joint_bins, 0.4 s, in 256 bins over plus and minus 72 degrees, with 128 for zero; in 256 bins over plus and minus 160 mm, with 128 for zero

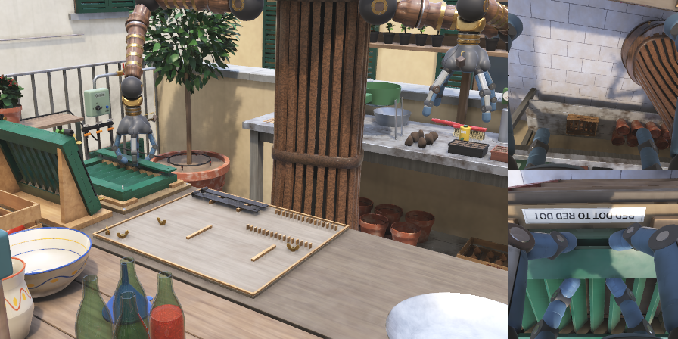R joints 99 96 -141 116 68 -43 -6, 295 -618 84, -1 -1 -100, 86 50 -1, 61, tips 0 -40 178, 40 -1 178, -2 40 178, -41 2 178. L joints 105 82 -83 130 88 -101 154, 395 549 404, 0 0 -100, 63 -77 0, 195, tips 0 110 179, 110 0 179, 0 -110 179, -110 0 179. Torso joints 554. Base. Camera 2086 582 728, -89 -35 -31, -37 93 1

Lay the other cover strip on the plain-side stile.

128 127 128 128 127 128 128 59 128 128 128 128 128 128 128 128 128 128 128 128 128 128 128 128 128 128 128 255 128 128 128 128 128 128 128 128 128 128 128 128 128 128 128 128
